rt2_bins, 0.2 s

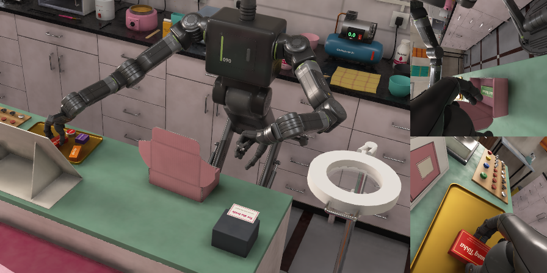R 557 -549 823, 0 0 -100, -15 -99 0, 40, tips 15 19 124, 24 74 126, 6 74 125, -10 40 62, -21 39 57. L 537 228 987, 43 -35 -83, 69 72 5, 54, tips 15 -12 124, 24 -81 125, 6 -82 125, -10 -40 66, -21 -39 60. Camera 1910 685 2005, -77 -34 -54, -43 90 5

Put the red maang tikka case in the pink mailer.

0 128 128 128 128 128 128 189 128 128 128 128 128 128 128 128 128 128 128 126 128 128 127 128 128 128 128 128 128 112 128 128 128 128 128 128 128 128 128 128 128 128 128 128 128
